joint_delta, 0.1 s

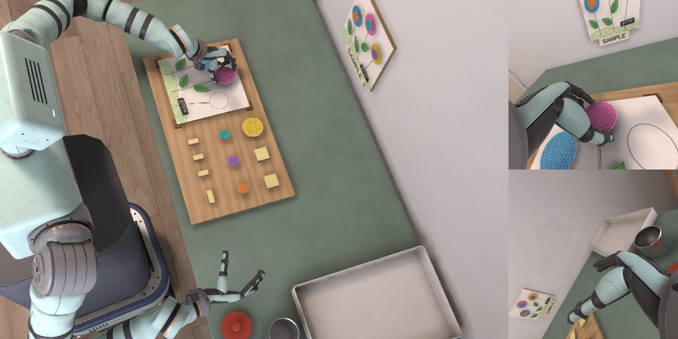R joints -27 25 16 137 56 -33 105, 370 -327 202, 73 68 5, 64 -67 -38, 81, tips 13 -10 103, 18 89 104, 3 90 105. L joints 41 58 -53 95 45 -49 101, 562 242 48, 16 -43 -89, -94 -34 0, 39, tips 13 -3 104, 13 -73 105, 5 -37 61. Torso joints 278. Base. Camera 181 -541 1465, 22 31 -92, 92 -39 9

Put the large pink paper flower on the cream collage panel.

L499503500495501508493498t499498500i500502500m500500500 B500500500
